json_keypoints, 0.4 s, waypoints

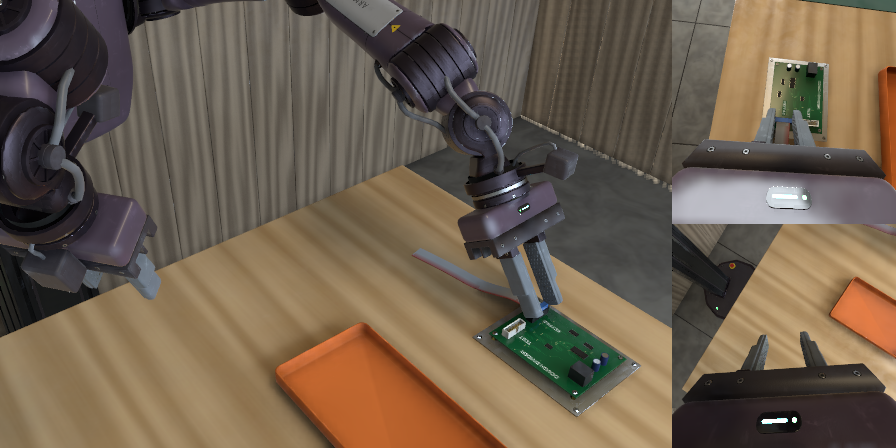R 560 -204 159, -20 41 -89, 91 42 -1, 46. L 809 150 34, 58 -11 -81, -19 -98 0, 24. Camera 1022 -454 570, -52 62 -58, 76 65 0
{"right": {"points": [583.9, -253.1, 266.0, 530.6, -218.1, 159.2, 590.3, -190.4, 158.7]}, "left": {"points": [740.0, 163.5, 131.4, 804.9, 128.4, 34.3, 813.4, 171.4, 34.3]}}

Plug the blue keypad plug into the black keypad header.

{"right": {"points": [583.7, -253.4, 266.1, 530.3, -218.4, 159.3, 590.0, -190.7, 158.8]}, "left": {"points": [739.6, 163.3, 131.8, 802.2, 117.4, 34.5, 815.0, 182.0, 34.5]}}
